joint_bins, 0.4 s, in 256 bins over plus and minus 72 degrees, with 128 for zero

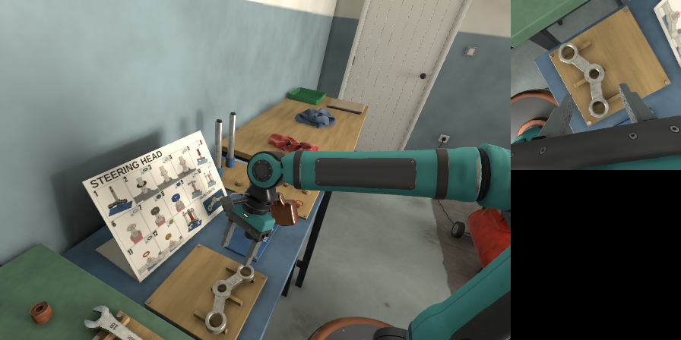R joints -27 -13 120 23 66 101, 456 287 132, -4 38 -92, 99 12 1, 68. Camera 124 575 642, 61 -59 -52, -64 -76 11

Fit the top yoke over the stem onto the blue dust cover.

125 132 132 129 123 121 158
